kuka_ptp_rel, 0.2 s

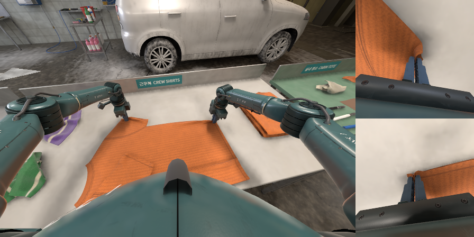R joints 71 24 -92 51 -98 70 -72, 590 -216 838, 3 1 -100, -98 -19 -3, 5. L joints 75 27 -101 41 -86 67 -64, 602 306 843, 1 1 -100, 98 19 2, 5. Torso joints 464. Base. Head 0 48. Camera 109 0 1391, 67 0 -74, 0 -100 0

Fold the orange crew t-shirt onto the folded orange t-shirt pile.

R: PTP_REL {A1 0.47, A2 2.25, A3 -0.06, A4 4.12, A5 -0.96, A6 -0.81, A7 2.06}
R: GRIP(6.4)
L: PTP_REL {A1 2.20, A2 3.24, A3 -0.70, A4 7.15, A5 -1.64, A6 -0.14, A7 4.21}
L: GRIP(6.8)
